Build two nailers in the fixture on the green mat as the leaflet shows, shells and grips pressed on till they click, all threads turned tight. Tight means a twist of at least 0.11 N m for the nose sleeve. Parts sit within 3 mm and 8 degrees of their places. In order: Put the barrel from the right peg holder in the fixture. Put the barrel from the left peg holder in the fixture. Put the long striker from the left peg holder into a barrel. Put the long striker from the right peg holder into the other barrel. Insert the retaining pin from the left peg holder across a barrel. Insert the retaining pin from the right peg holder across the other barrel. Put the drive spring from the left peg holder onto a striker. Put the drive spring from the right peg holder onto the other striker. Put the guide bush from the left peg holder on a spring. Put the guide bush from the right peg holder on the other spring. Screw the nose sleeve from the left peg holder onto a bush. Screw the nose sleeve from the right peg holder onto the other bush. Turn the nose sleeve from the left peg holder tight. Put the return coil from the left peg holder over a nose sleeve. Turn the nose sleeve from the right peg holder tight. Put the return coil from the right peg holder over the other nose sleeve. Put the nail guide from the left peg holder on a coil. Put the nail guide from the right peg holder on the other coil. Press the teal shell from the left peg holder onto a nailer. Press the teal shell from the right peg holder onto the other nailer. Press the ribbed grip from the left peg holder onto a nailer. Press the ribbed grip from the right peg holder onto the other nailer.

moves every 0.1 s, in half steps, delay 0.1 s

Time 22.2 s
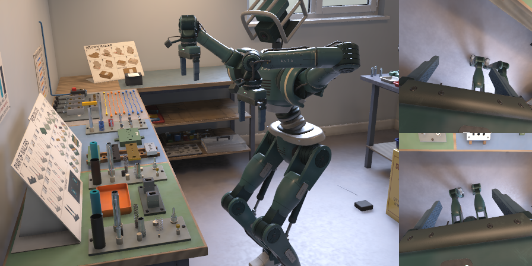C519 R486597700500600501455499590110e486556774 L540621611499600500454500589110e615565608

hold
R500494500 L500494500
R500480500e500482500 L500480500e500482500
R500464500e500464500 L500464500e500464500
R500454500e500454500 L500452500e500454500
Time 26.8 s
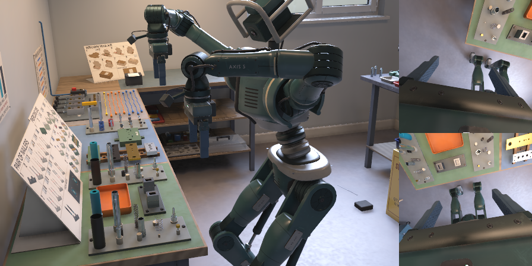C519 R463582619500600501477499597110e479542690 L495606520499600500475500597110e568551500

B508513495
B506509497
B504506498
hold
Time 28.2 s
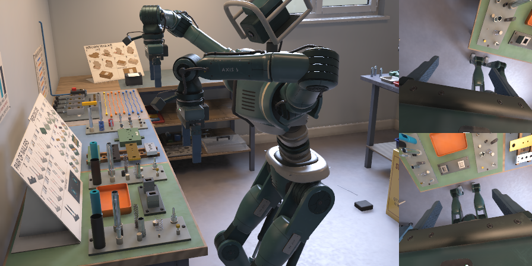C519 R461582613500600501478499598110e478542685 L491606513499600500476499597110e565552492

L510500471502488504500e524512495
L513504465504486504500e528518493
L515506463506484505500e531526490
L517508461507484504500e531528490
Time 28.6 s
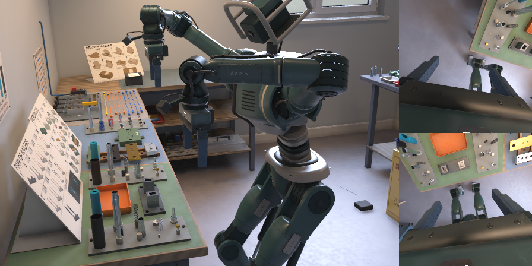C519 R461582613500600501478499598110e478542685 L494607506496600503467496594110e570555491

L517514461509484505500e531532490
L517520461510482504500e531538490
L516524465512482505500e528544490
L511528470513484504500e524550489
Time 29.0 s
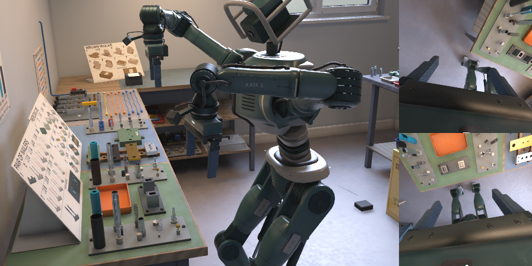C519 R461582613500600501478499598110e478542685 L498609498491599509455488589110e577562489

L508534477514486505500e515552489
L502540483516488504500e509556490
L497544492516492504500e501560490
L489546500516494501500e493562490
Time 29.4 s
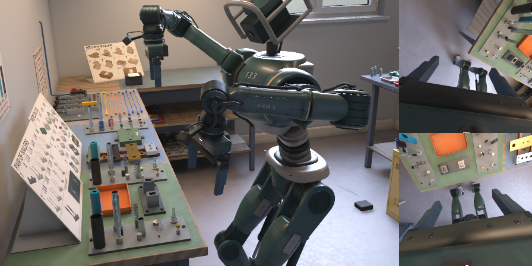C519 R461582613500600501478499598110e478542685 L499617492486597519447477581110e581574486

L481546509516498501500e480558490
L472546518514500499500e474560493
L466542526513504501500e463560493
L459538533511508500500e456546495
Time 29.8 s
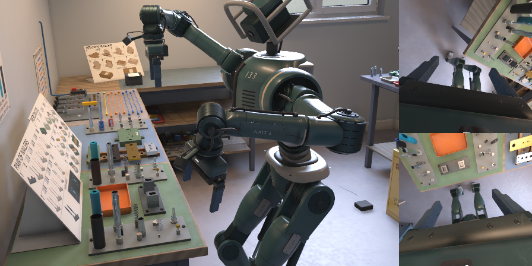C519 R461582613500600501478499598110e478541685 L495627494485594530445467577110e577587485

L452532540507510498500e448538498
L450526546504512498500e438528500
L448522548501514499500e436516501
L448514548497516497500e434510504
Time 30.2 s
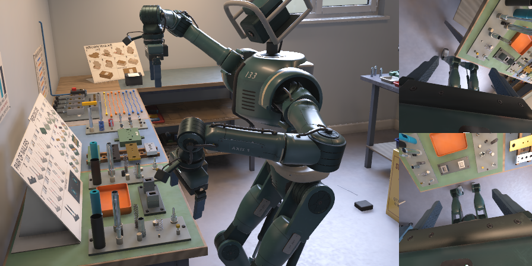C519 R461582613500600501478499598110e478541685 L486634502488592537450462578110e566596484

L450506546494516497500e431502507
L452502543491516498500e435490508
L455496537487516499500e440484510
L457492532484516499500e440480512
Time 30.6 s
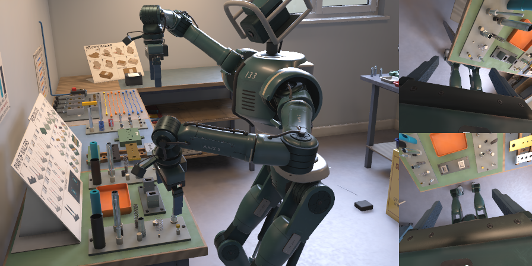C519 R461582613500600501478499598110e478542685 L474636512495594534459467585110e551596486

L462488527483514498500e447474514
L466486523483512498500e448468515
L468484517482510499500e454464515
Re501500501 L472482513482510499500e461466516
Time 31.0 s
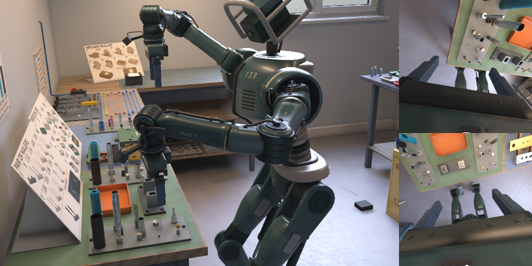C519 R461582613500600501478499598110e478541685 L466634518499597523469478592110e538591489

L475480510483508501500e467468516
L479480505483506501500e474468514
L483482501485504502500e478472512
L486484501487504502500e482476511
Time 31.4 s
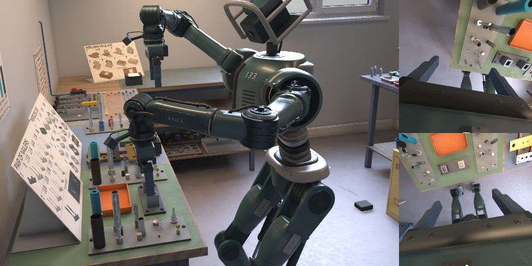C519 R461582613500600501478499598110e478541685 L460630520501600510474491596110e531583492

L489488500489504500500e485476511
L491490498492502500500e490482507
L496494499494500500500e497492503
L499496499e499496501
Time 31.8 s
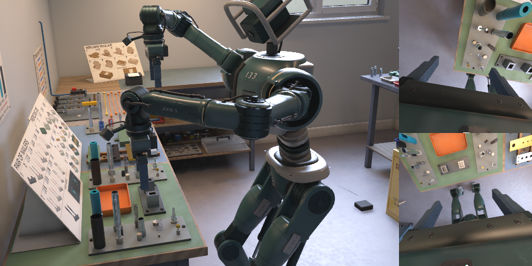C519 R461582613500600501478499598110e478541685 L458627520500600501477499597110e528579494

Le499496501
hold
hold
R485486511500500500460 L488478513500500500460
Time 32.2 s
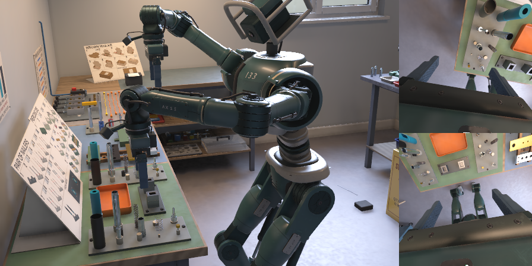C519 R461582613500600501478499598110e478542685 L457626520500600500476500597110e527578494

R467482521500500500460 L473462527500500500460
R449514535500500500460 L451482547500500500460
R437554542500500500460 L433516564500500500460
R431572545500500500460 L427536571501500501460
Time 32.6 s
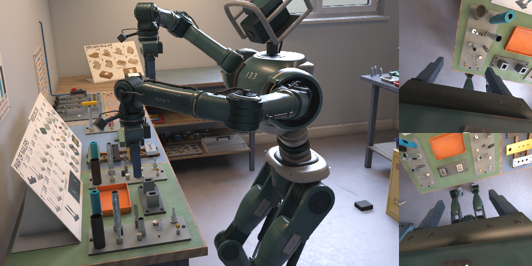C519 R455581617500600501478499598092e477543687 L452622525500600500476500597087e521576499

R430574547500500500460 L428544570501500501460
R433572547501498501462e487536526 L443556556501500501467
R434572545 L458568540
R433572544 L477572522e478524524
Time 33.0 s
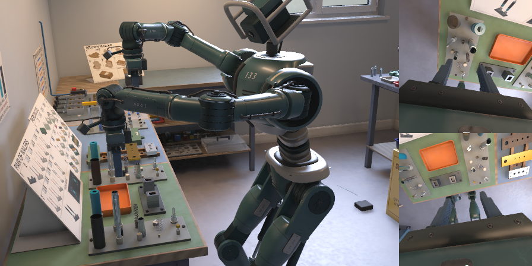C519 R439597628501600501478499597056e473552693 L437631540500600501476499597051e506580511

R431572545 L491564510e491520510
R433570547 L497536503e494516503
R433572544
R434574542
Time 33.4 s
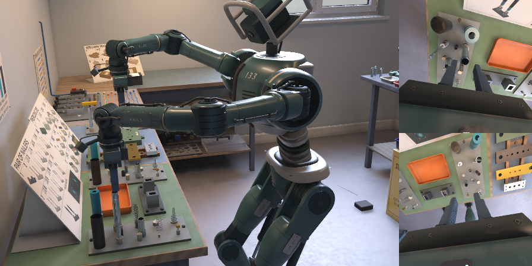C519 R424613637501600501478499597036e470561696 L433644543500600501476499597036e503585515

R440578542
R450582533
R466584523 L500500500
R481576512
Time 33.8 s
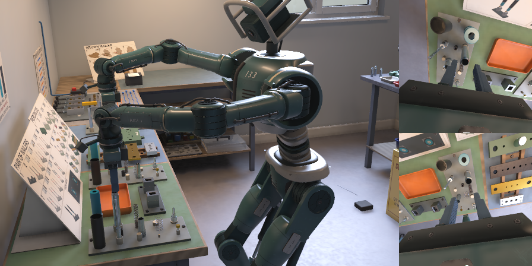C519 R411630646501600501478499597036e467571696 L433644543500600501476499597036e503585515

R492564506499498501500
R499538501
hold
hold
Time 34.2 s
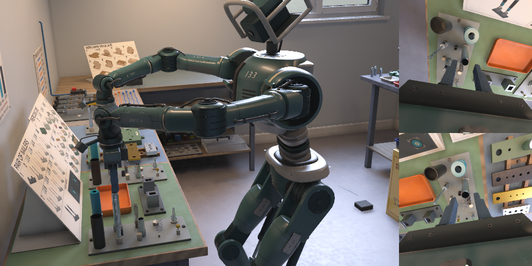C519 R409644648500600500477500597036e466577695 L433644543500600501476499597036e503585515

hold
hold
R499510499 L499510499
R499520499501502501500 L499518499
R499528499 L499522499
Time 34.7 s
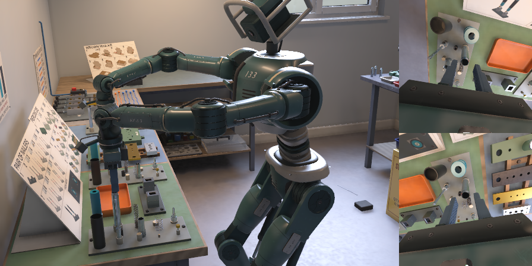C519 R409644648500600500477500597036e466578695 L433644543499600501476499597036e503585515

R500528500501500499500 L500524497
R499534501 L500532497499498499500
R500542500 L499540499
R500538500 L499540501
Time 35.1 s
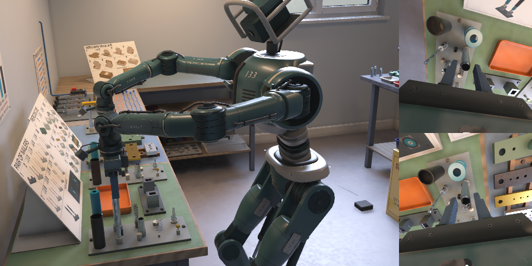C519 R408651648500600501478499597036e465581694 L433650542500600500476500597036e503588515

R500528500 L501534501
R500514500 L500520500
hold
R500500500
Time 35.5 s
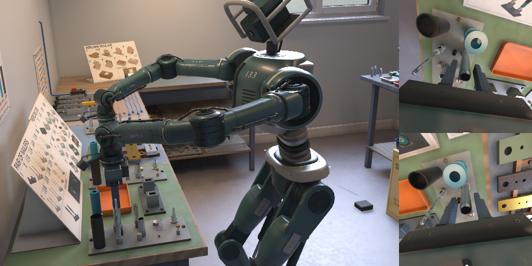C519 R408657648500600501477499597036e465584693 L433657542500600500476500597036e502592516

hold
R500500500500500500464 L500498500500500500464
hold
hold
hold
